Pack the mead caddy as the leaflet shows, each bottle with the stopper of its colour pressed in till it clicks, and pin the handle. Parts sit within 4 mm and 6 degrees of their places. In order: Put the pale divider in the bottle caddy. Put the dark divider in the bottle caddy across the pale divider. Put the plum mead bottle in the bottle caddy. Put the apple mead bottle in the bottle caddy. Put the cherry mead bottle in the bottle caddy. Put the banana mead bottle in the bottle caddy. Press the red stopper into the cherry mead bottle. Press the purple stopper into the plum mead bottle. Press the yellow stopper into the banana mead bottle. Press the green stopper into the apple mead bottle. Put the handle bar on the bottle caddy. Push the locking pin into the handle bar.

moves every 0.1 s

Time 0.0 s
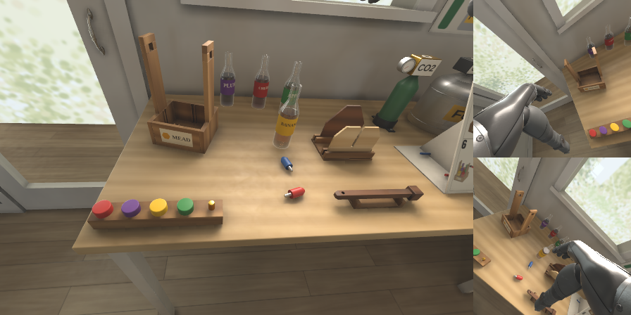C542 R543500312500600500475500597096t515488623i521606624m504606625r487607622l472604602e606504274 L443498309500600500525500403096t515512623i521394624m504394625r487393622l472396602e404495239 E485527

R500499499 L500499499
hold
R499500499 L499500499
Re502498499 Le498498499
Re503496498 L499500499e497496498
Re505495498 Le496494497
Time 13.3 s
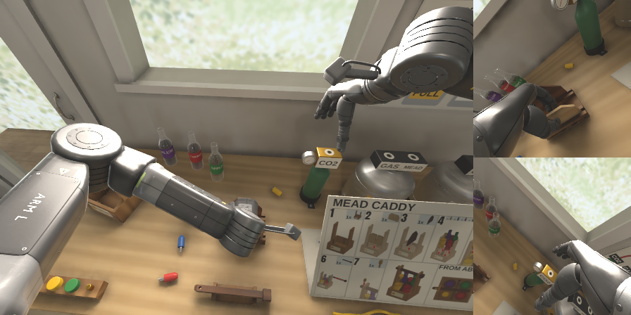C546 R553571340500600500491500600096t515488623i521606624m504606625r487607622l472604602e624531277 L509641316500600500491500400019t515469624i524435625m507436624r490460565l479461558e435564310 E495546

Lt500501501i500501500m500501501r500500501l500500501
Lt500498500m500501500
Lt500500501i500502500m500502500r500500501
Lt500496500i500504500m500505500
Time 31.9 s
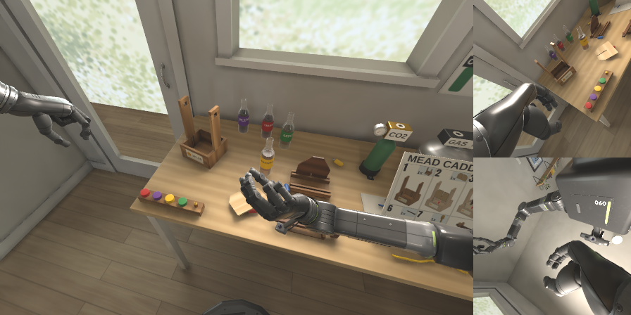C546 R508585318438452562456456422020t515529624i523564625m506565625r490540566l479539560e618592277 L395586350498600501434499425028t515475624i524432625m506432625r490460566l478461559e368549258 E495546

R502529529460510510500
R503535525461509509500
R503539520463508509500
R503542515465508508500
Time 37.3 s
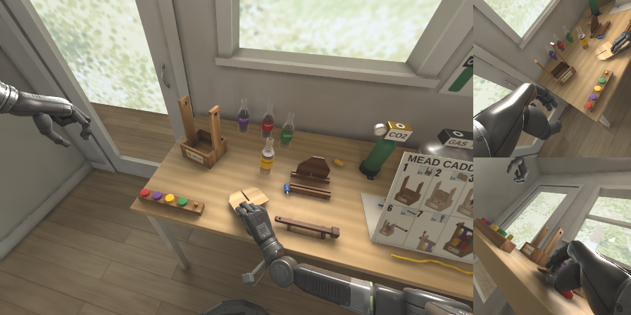C546 R505657337459550576476414544006t515536624i524557626m506556626r490540566l479539560e596622260 L395586350498600501434499425028t515475624i524432625m506432625r490460566l478461559e368549258 E495546

Rt500504500i500495500m500494500
Rt499500500i500494500m500495500
Rt501510496i499496498m500496497r500500499l500500499
Rt502522491i498492495m499492494r500500497l500500497
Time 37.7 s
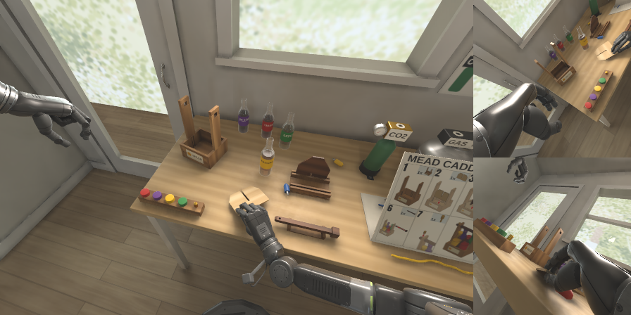C546 R505657337459550576476414544003t515535625i524553626m506553626r490540566l479539560e596622260 L395586350498600501434499425028t515475624i524432625m506432625r490460566l478461559e368549258 E495546

Rt504530486i497489494m499489492l501500497
Rt503527488r500500497
Rm499488494r500500497l501501497
Rr500500497
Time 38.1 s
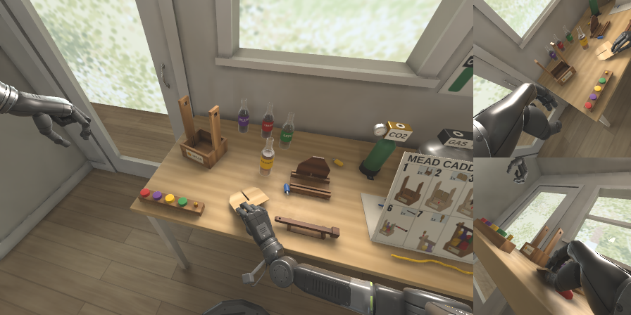C546 R505657337459550576476414544000t515539624i523554625m505554625r490540562l479540556e596622260 L395586350498600501434499425028t515475624i524432625m506432625r490460566l478461559e368549258 E495546

Rr500500497l500500498
Rr500500497l500500498
R501496500e502498503 L507500501497497499500t500502500i500498500m500498500
R501489500r500501498l500501498 L518503503491493497500
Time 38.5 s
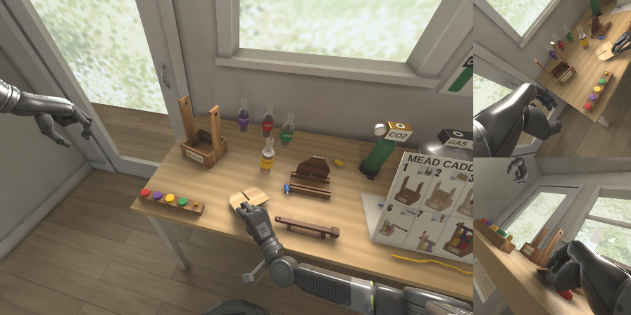C546 R505656337459550576476413544000t515539624i523554625m504554625r490540558l479540553e596622260 L396586350499600498436498423030t515476624i524431625m506431625r490460566l478461559e368549259 E495546

R502480500 L528505505486490495500
R502473500500500501500 L531506507484489495500
R502467500501499501500i497487494m501487493r499501499l500501499 L530506506484488495500
R502463499502498501500 L530507505484488494500
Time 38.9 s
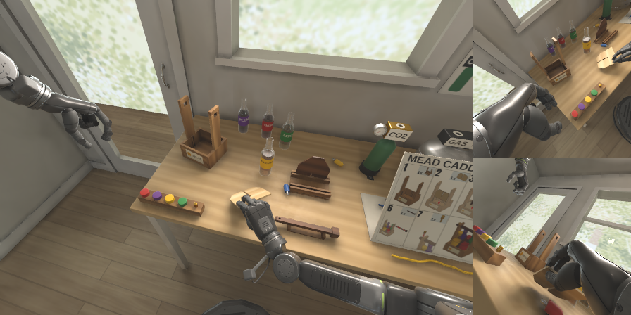C546 R505645336458549576476413543000t515540623i523555625m502553625r490541557l478541552e599620259 L408589352509597477449484416032t515477624i524430625m506430625r490460566l478461559e372548268 E495546

R505464497505494502500 L530507505485488494500
R509468496508488504500t503523489i498485493m503488493r500502499 L530507505485488495500
R512473496511485505500e525473519 L530506505485488495500e515497522
R513475497512484506500 L530507504484488494500e515498521
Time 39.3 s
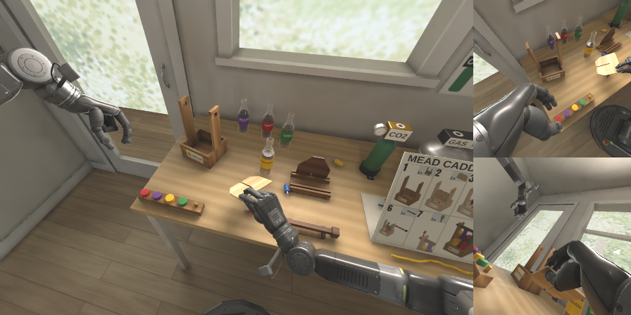C546 R508632335444538573475408529000t516540623i525554625m506553625r490543556l478542551e608612263 L421592353522588459461469413032t515477624i524430625m506430625r490460566l478461559e378548277 E495546

R513476497511483506500 L530507504485489494500e515501520
R512476496511483506500 L529508504484489494500e516504519
R511477496511483505500 L529507504485488495500e517503521
R511477496511483505500 L528507504485488495500
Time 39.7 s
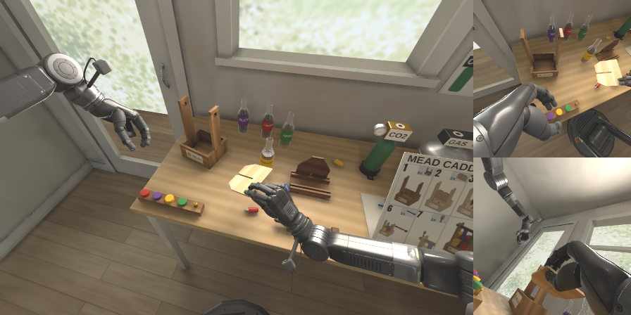C546 R511624333427524564477403511000t516540623i525554625m506554625r490543556l478542551e614602270 L432595355535577446471454416032t515477624i524430625m506430625r490460566l478461559e385549285 E495546

R511476496511483505500 L528507503485488495500
R511476496511483506500 L529508503484488494500
R510478497511485505500 L529508503484488494500
R508481497509487504500 L529508503485489494500
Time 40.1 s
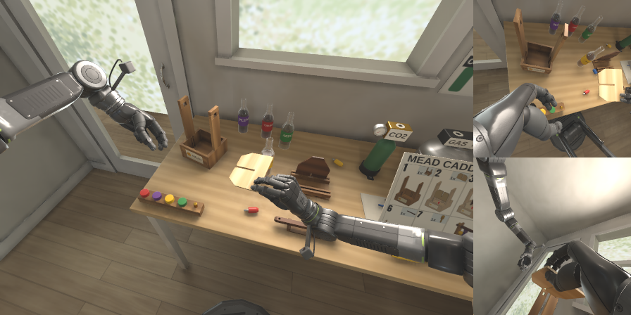C546 R515613331412509547484402489000t516540623i525554625m506554625r490543556l478542551e616595276 L445598356552558437481436425032t515477624i524430625m506430625r490460566l478461559e391552292 E495546

R506485498507490504500 L529508502485489494500
R504489498505492503500 L529507502485488494500
R502493498 L528508502484488495500e516506510
Rt501523490i495485493m499488493 L528508502484488495500
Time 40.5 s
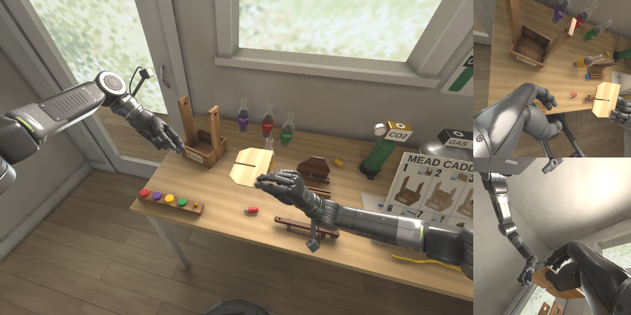C546 R517609331408503539489402482000t516540623i525554625m506554625r490543556l478542551e616593278 L458601357566539436487422439032t515477624i524430625m506430625r490460566l478461559e398556297 E495546

L528508502485488495500
L529508501485488494500
L528508501485488494500
L528508501485488494500
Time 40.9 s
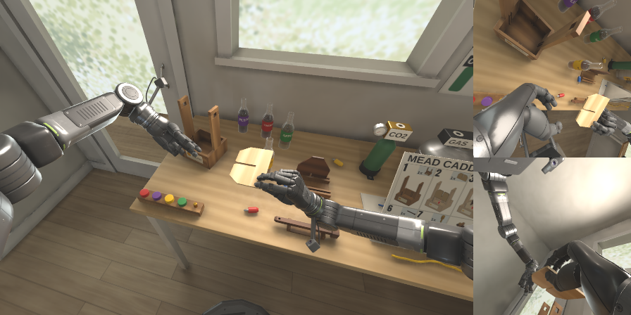C546 R517609331408503539489402482000t516540623i525554625m505553625r490543556l478542551e616593278 L468603358577522441489413453032t515477624i524430625m506430625r490460566l478461559e403560300 E495546

L529508501485488494500
L529508501484488494500
L528508501485489495500
L526507501486489495500
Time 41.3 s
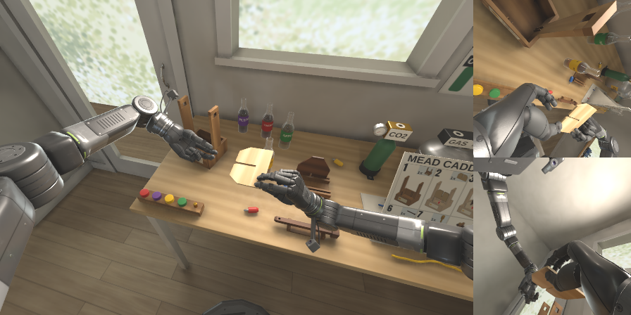C546 R517609331408503539489402482000t516540623i525554625m505553625r490543556l478542551e616593278 L482607360588502453488404473032t515477624i524430625m506430625r490460566l478461559e408567302 E495546

R499499499501499500500 L523506500488491495500e509515501
L516505499491493497500e506515500
L509502499495496498500e504511499
Rt501523490i495484493m500487493 L503500499498498499500
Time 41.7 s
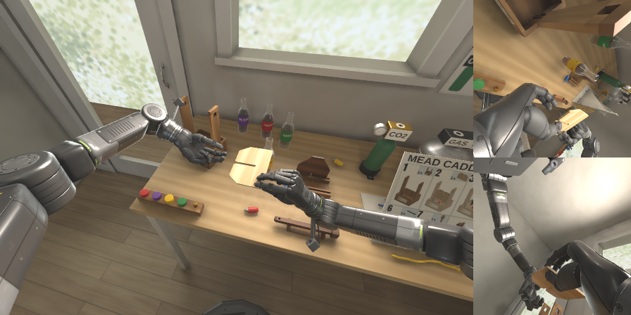C546 R517609331408503538489402481000t516540623i525554625m505553625r490543556l478542551e616593279 L488608361592493461486402483032t515477624i524430625m506430625r490460566l478461559e411572302 E495546

hold
hold
Ri495484492m503486491
hold
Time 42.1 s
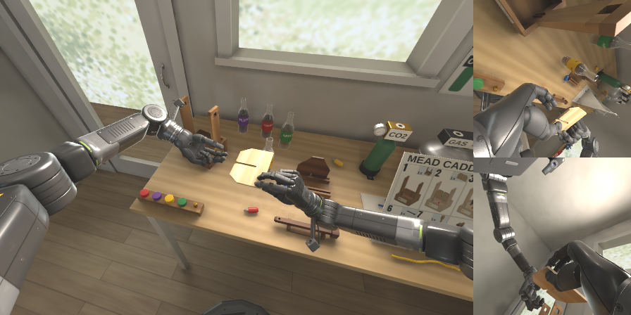C546 R517609331408503538489402482000t515539623i520554625m503552624r490543556l478542551e616593279 L489608361592493461486402483032t515477624i524430625m506430625r490460566l478461559e411572302 E495546

hold
Ri501485493m502490494
Rt500524489m501492495
R498498498t499524489m500493496 L498498498
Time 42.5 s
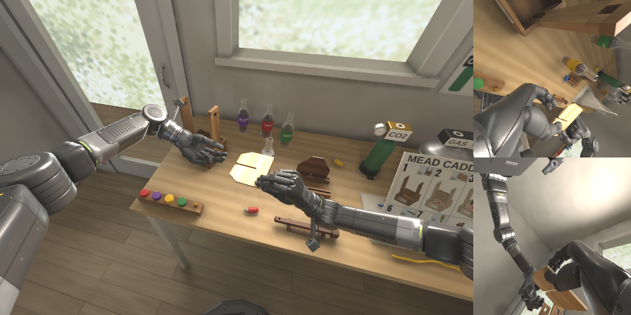C546 R517609331408503538489402482000t517539624i521555625m506551624r490543556l478542551e616593279 L488608361592493461486402483032t515477624i524430625m506430625r490460566l478461559e411572302 E495546

Rt498524489m499494497
Ri499484493m500492496 L498498498
hold
L499499499
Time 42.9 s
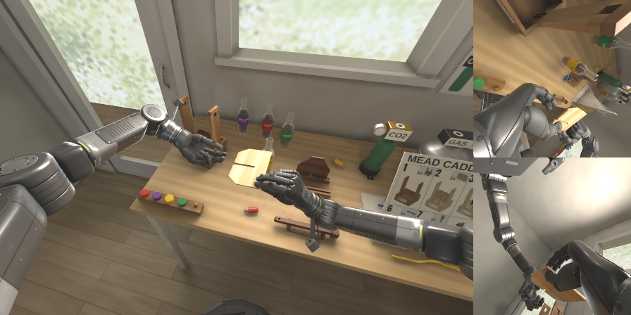C546 R516609330408503538489402482000t516539623i523554625m506553625r490543556l478542551e616593279 L488608360592493461486402483032t515477624i524430625m506430625r490460566l478461559e410572302 E495546

hold
L504502496497500500500t500497500m500501500
L512506491492498500500t500491498i500503499m500504499r500500499l500500499
L518508488488498501500t500497500i500501500m500501500r499500500l501500500
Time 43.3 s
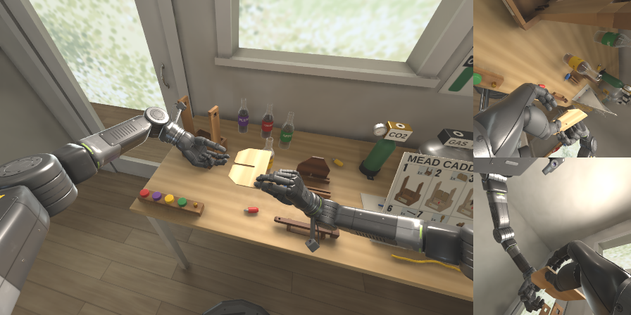C546 R516609330408503538489402482000t516539623i523554625m506553625r490543556l478542551e616593279 L490609359592491463486402488027t515473624i524431625m506431625r490460566l478461559e411573302 E495546

Rt498523489 L520507487488498501500t500501500i500501500e507511500
L520504488492498500500t500504501r500500501l500500501e506511501
L518501490496499500500
L516497493t500498500i500503500m500503500
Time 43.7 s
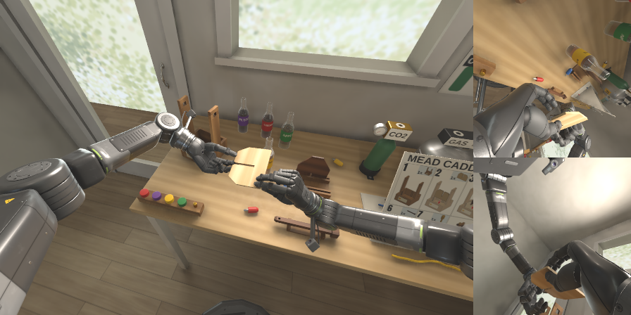C546 R516609330408503538489402482000t515539623i523553625m506553625r490543556l478542551e616593279 L499611355593488466487401500028t515474624i524432625m506431625r490460566l478461560e413576302 E495546

L514497493t500493499i500502500m500503499r500500499l500500499
L510498495t500498500i500500501m500502500r500499500l501500500
L505498497t500496499i500501500m500502500r500500499
Lt501489497i499506499m500506499r500500498l500500498
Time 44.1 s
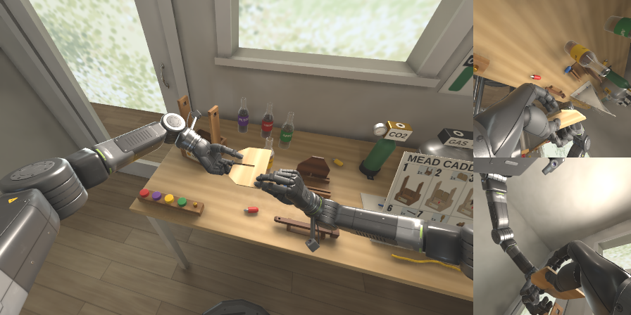C546 R516609330408503538489402482000t515539623i523553625m506553625r490543556l478542551e615593279 L503611353593488466487401500020t515469624i524434625m506435625r490460566l479461559e414576302 E495546

Lt500502500i500502500m500501500r500500501l500501500
Lt500500501i500504500m500503500r500500501l500500501
Li501503501m500503501
Lt500498501i500505500
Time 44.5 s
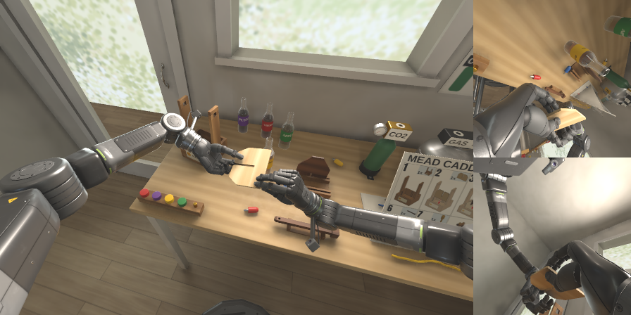C546 R516609330408503538489402482000t515539623i523553625m506553625r490543556l478542551e616593279 L503611353593488466487401500013t515468624i524439626m506439625r490460566l479461560e414576302 E495546

Lt500497500i500505500m500504500
Lt500496500i500506500m500505500
Lt500495500i500505500m500505500
Li500506500m500505500
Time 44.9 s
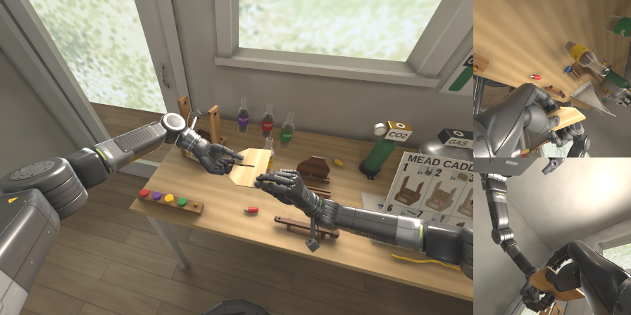C546 R516609330408503538489402482000t515539623i523553625m506553625r490543556l478542551e616593279 L503610353593488466487401500004t515464625i524445626m506445626r490460566l479461560e414576302 E495546

Lt500501500i500505500m500505500
Lt501491497i499505498m500505498r500500499l500500499
Rt498523490i497486493m499489494 Lt502479492i497508496m499508495r500500497l500500497
Lt503470487i497511494m499511493l501500497
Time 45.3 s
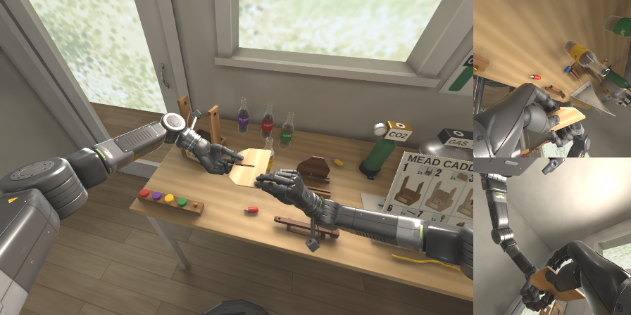C546 R516609330408503538489402482000t515539623i522554625m506553625r490543556l478542551e616593279 L503611353593488466487401500000t515462624i523448625m506446625r490460564l479461558e414576302 E495546

Lt503473487m499511493r500500497
Lt503473488i497513494m499513493r500500497l501499498
Lr500500497l501500498
Lr500500497l500500498
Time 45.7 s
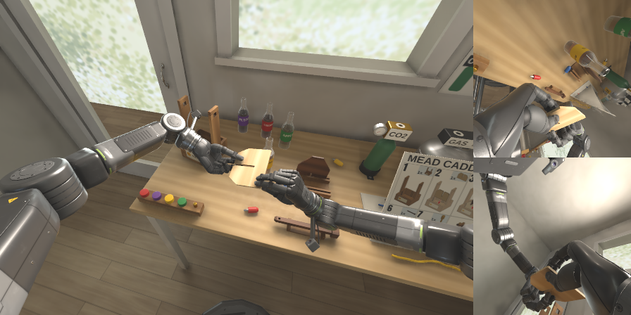C546 R516609330408503538489402482000t515539623i521554625m506553625r490543556l478542551e616593279 L503611353593488466487401500000t515461624i525448625m507446625r490460561l479460555e414576302 E495546

Lr500500497l500500498
hold
Rt498517493i499489495m500491495 Lr500499498l500499498
Rt499506498i500496499m500497499
Rt500499500i500501500m500501500
Rt500499500i500501500 Lt504474488r499499499l500499499
Rt500499500i500502500m500502500
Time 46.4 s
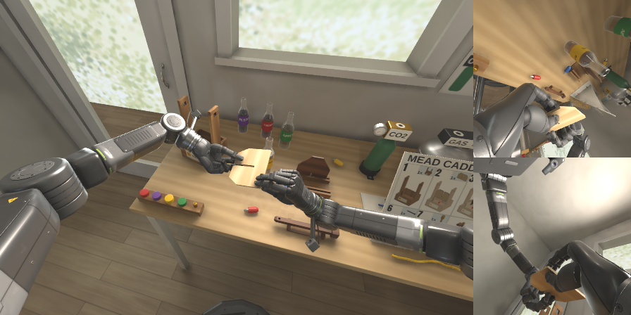C546 R516609330408503538489402482003t515537624i521556625m506555625r490543556l478542551e616593279 L503611353593488466487401500000t515461624i525448625m507446625r490459557l479459552e414576302 E495546

Rt500498500i500502500m500502500
Rt500494500i500506500m499507500r500499501l500499501 Lr500499499l500500499
Rt500488500i501511500m500512500r500498504l500500503
Rt500491500i502509500l500499504
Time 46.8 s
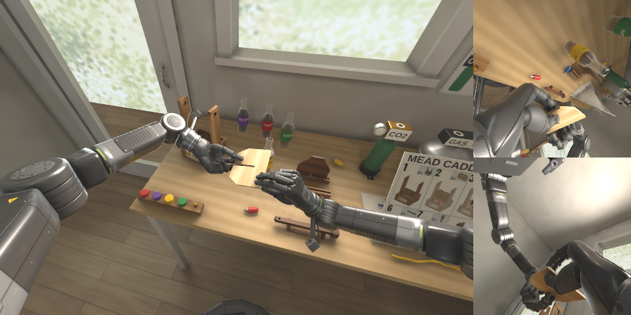C546 R516609330408503538489402481016t515531624i521562625m506562625r490542558l478541552e616593279 L503611353593488466487401500000t516461624i525448625m507446625r490458556l478459551e414576302 E495546

Ri502506500r500499507l501497504
Rt500498501l501498504
Rr500500504l501499504
R501499498r500500502
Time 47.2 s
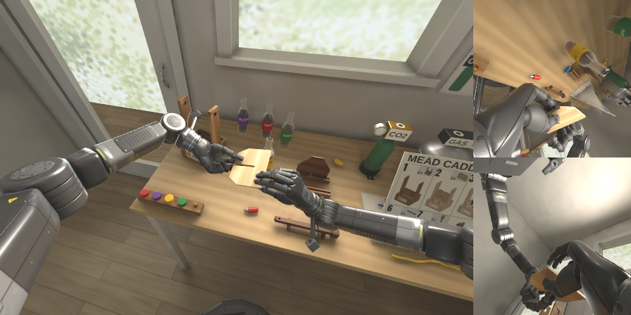C546 R516609330408503538489402482028t515525624i523568625m506568625r490540564l479539557e616593279 L503611353593488466487401500000t516461624i525448625m507446625r490458556l478459551e414576302 E495546

R510499495
R520498490r500500501
R528498488499500498500
R531498489498500495500 L499499498501501500500
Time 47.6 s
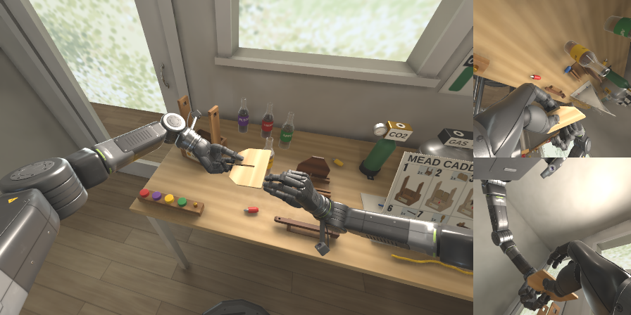C546 R523609328408504538488402482028t515525625i523568625m506568625r490540566l479539559e620590275 L503611353593488466487401500000t516461624i525448625m507446625r490458556l478459551e414576302 E495546

R528500494496500489500 L495497499506505500500m498514492r500499499
R522500499495499484500 L492494501512509501500
R518500502494498481500 L490492502515512502500
R517500503494498480500 L490492501516513502500
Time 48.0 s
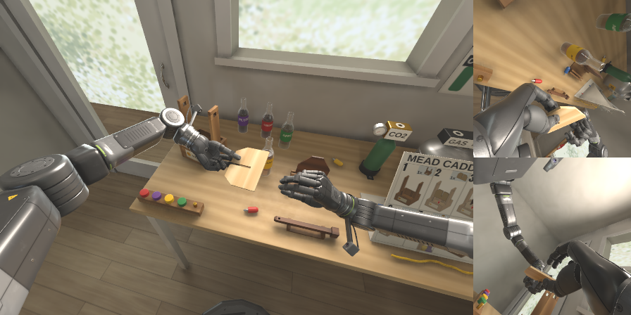C546 R534610327410525536469405488028t515525625i523568625m506568625r490540566l479539559e628578269 L500609354589495455488401488000t516462624i525448625m509447625r490457556l478459551e415574303 E495546

R517501503493498480500 L490492500516512501500
R517500503493499481500 L491492500516512501500
R516501504494499481500 L491492500515512502500
R514503505494498481500 L491492500515512502500
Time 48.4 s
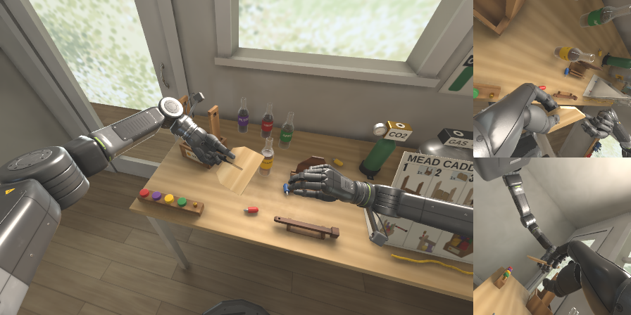C546 R541612328420551531445417496028t515525625i523568625m506568625r490540566l479539559e632568265 L496607353580508440486406469000t516462624i525448625m509447625r490457556l478459551e416571305 E495546

R512505508494498480500 L491492500515513502500
R510507511493498480500 L491492500516513502500
R508509514493499481500 L491492499516512501500e498487503
R506511516494499481500 L490491499516512501500
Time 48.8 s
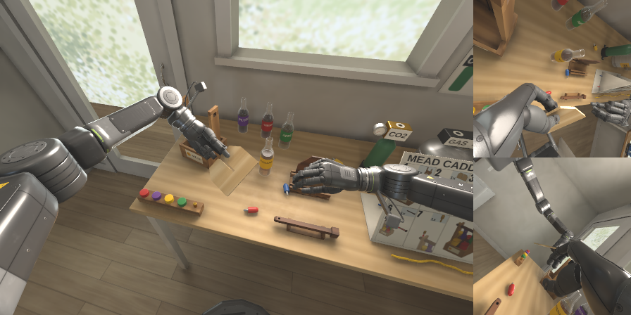C546 R546616333436573523425434501028t515525625i523568625m506568625r490540566l479539559e632564266 L493605353568524431481415452000t516462624i525448625m509447625r490457556l478459551e416566305 E495546

R503514518494499480500 L490492499515512502500t504473488i496512495m496515492
R500516520494499480500e489494528 L491492499515512502500
R499518523493499480500 L491492498516513502500
R498519525493499480500 L491491498516513502500
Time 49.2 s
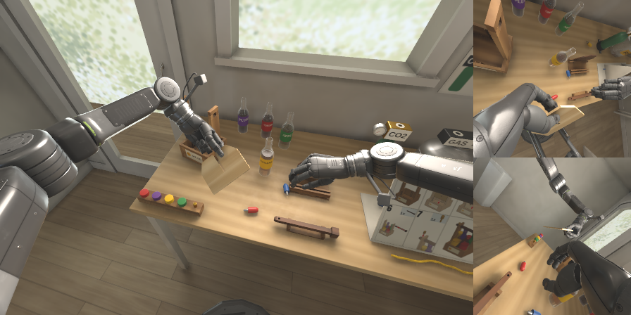C546 R548624341458590515410457505028t515525625i523568625m506568625r490540566l479539559e628562276 L489603353554542427474426438000t517462624i524447626m508447625r490457556l478459551e414562305 E495546

R497521524493498480500 L491492498516512501500
R497520524494498481500 L491492498515512501500
R497519524495499481500 L491492498515512502500
R497518523495499482500 L492491497515513502500
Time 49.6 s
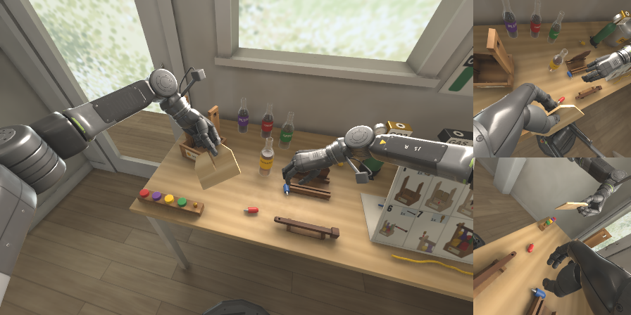C546 R549633351484599505402483505028t515525625i523568625m506568625r490540566l479539559e619560291 L485601353541559430464440429000t517462624i524447626m508447625r490457556l478459551e411559304 E495546

R498514518496499485500 L491492497516513502500
R498510511497500490500 L490492498516512501500
R499504505499500495500 L491492497516512501500
L491492496515512502500
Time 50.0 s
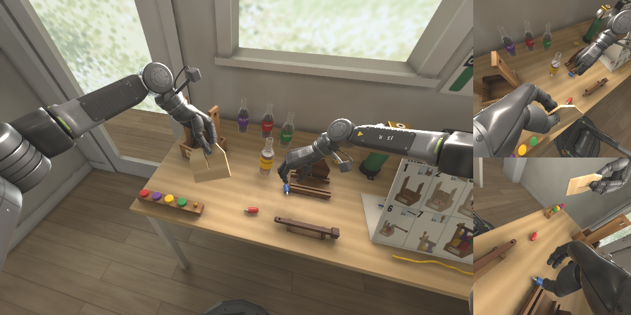C546 R549638356499600500400499505028t515525625i523568625m506568625r490540566l479539559e611559299 L481599353527574439452456424000t517462624i524447626m508448625r490457556l478459551e407557302 E495546

L492492496515512502500e490492495
R499499498 L491492497515513502500
L491492497515513501500
L490493497516512501500
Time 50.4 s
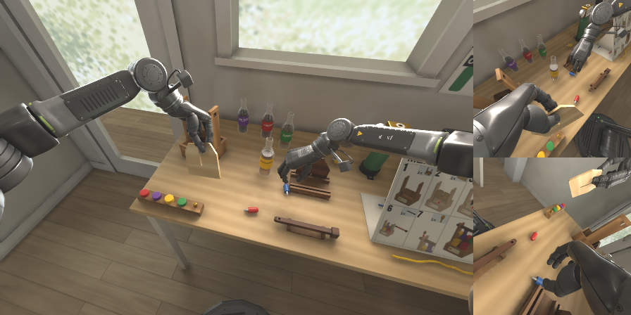C546 R549638357499600500400499505028t515525625i523568625m506568625r490540566l479539559e611559299 L477596352515587453439471426000t517462624i524447626m508448625r490457556l478459551e402554300 E495546

L491493496516512501500
L490493496515512502500
L490493496515513502500
L491493496515512502500
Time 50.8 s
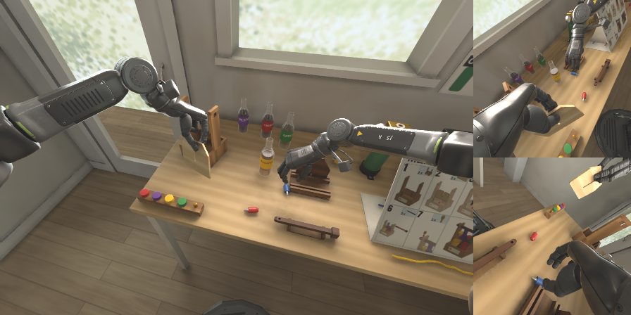C546 R549638357499600500400499505028t515525625i523568625m506568625r490540566l479539559e611559299 L473594352506596471427485433000t517462624i524447626m508448625r490457556l478459551e397554296 E495546

L491494496516512501500
L491494497515512501500
L491495497513511501500e490498492
L492495497511509502500
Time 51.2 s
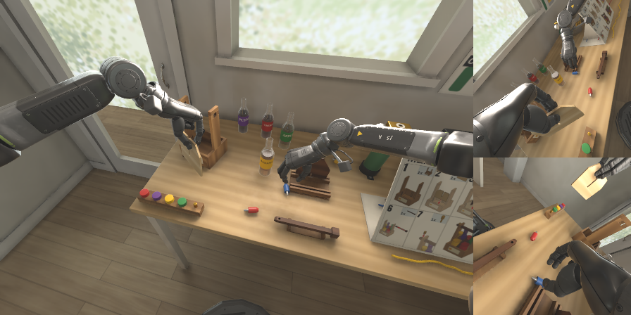C546 R549638357499600500400499505028t515525625i523568625m506568625r490540566l479539559e611559299 L470592352501600491417496444000t517462624i524447626m508448625r490457556l478459551e391554292 E495546

L495496497508506501500
L497497497505504500500
L498498498503502500500
hold
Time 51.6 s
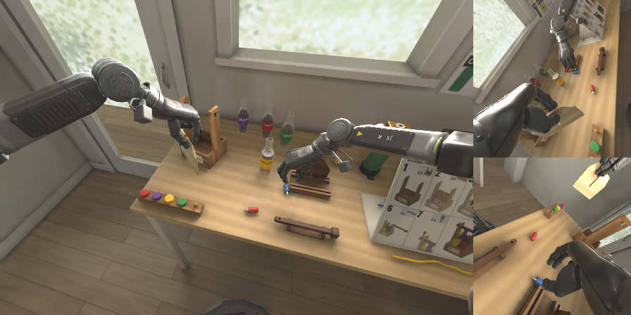C546 R549638357499600500400499505028t515525625i523568625m506568625r490540566l479539559e611559299 L468591352500600500414500450000t517462624i524447626m508448625r490457556l478459551e389554290 E495546

Lt502473488i497512495
hold
hold
Rt500499500i500502501 Li496510495
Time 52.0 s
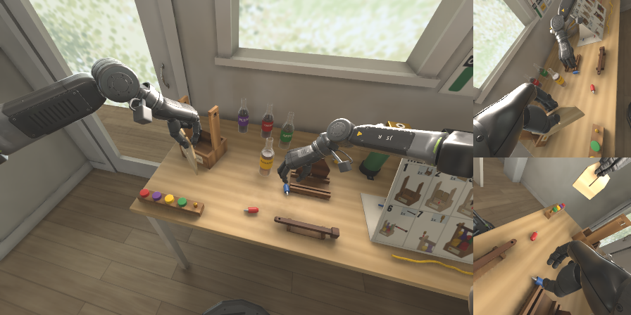C546 R549638357499600500400499505028t515525625i523568625m506568625r490540566l479539559e611559299 L468592352500600500414500450000t517462624i526448626m508448625r490457556l478459551e389554290 E495546

Rt500491501i499511502m499492494
Rt500478501i496522502m499481478
Rt500470500i494530499m500479463
Rt501472497i495523497m500488462
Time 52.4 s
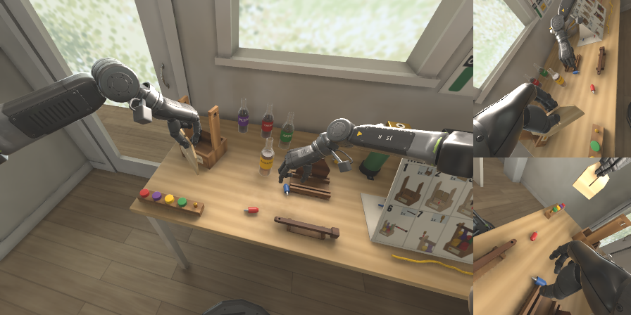C546 R549638357499600500400499505051t514504626i520591627m505548601r490540566l479539559e611559299 L468592352500600500414500450000t517461624i525447625m508447625r490457556l478459551e389554290 E495546

Ri496514496
Rm501497490
Rm501498494
hold
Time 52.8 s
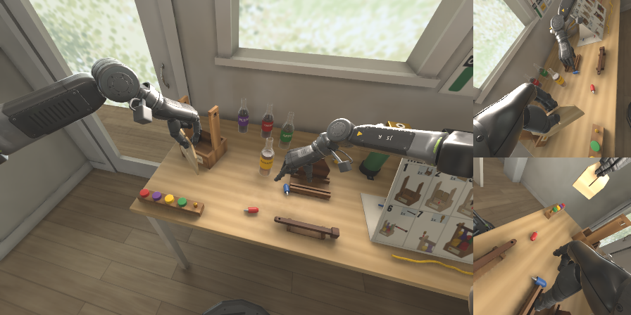C546 R549638357499600500400499505069t515488623i516601625m506543577r490540566l479539559e611559299 L468592352500600500414500450000t517461624i525447625m508447625r490457556l478459551e389554290 E495546

hold
R500505499500500499500t499507501i499499500
R499511500t499513501i499493500 Lt501479491i497507498m497512493
R499515500t500516501i500490500 Lt500482493i498505498m497510494
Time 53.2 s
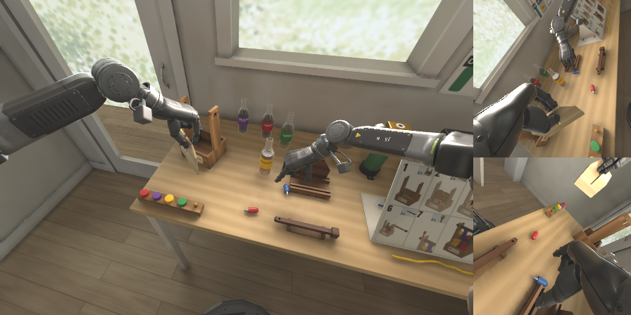C546 R549640357500600500400500505064t515492624i515599626m506543574r490540566l479539559e611560300 L468591352500600500414500450000t517461624i525447625m508447625r490457556l478459551e389554290 E495546

R499514500t500513500i500492499 Lt499485494i498505498m497508495
R500515499t500513500i500491499 Lt499487496i498506498m497507497
R500514499t500514500i500489500 Lt499489496m498505497
R500515499t500513500i500488500 Lt499490497i498507498m499504498
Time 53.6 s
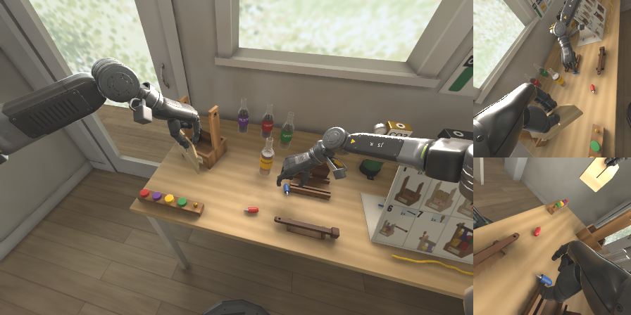C546 R549647357500600500400500505036t515512624i515584625m506543574r490540566l479539559e609563301 L468592352500600500414500450000t517462624i524446626m506447625r490457556l478459551e389554290 E495546

R499514500t500510500i500488500
R499513500500500499500t500508500i500488500 Lt499491497m500504498
R499509500t500508500i500488500 Li499505498
R500505499t500507500i500495500
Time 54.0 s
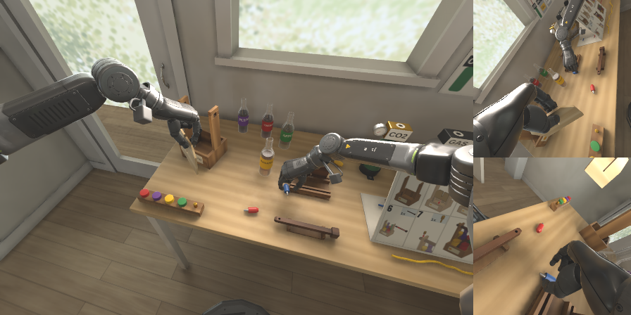C546 R549652357500600500400500505019t515523624i515570626m506543574r490540566l479539559e607566302 L468592352500600500414500450001t516462624i524447626m506447625r490457556l478459551e389554290 E495546

Rt500503500i500496500
Rt500499500 Lt500491497
Rt501503499i501493499m500500499r500500499l500500499
Rt500502500i500499500m500501500r500499500l500500501 Lm500504498
